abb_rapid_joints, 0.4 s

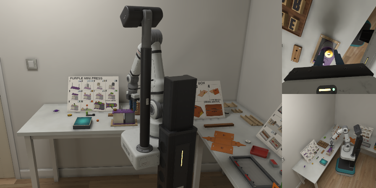R joints -8 9 137 0 34 -94, 394 47 114, 0 0 -100, -98 -21 0, 33. Torso joints 443. Base. Camera -1053 566 711, 88 -36 -30, -37 -93 1
MoveAbsJ [-8.0,8.9,137.1,-0.1,34.1,-93.9], vmax, fine, tool0;
g_MoveTo 33.2;
Set_torso [443.4];
Set_base [0.0,0.0,0.0];

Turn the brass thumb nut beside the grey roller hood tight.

MoveAbsJ [-8.1,8.9,137.1,-0.3,34.1,-150.1], vmax, fine, tool0;
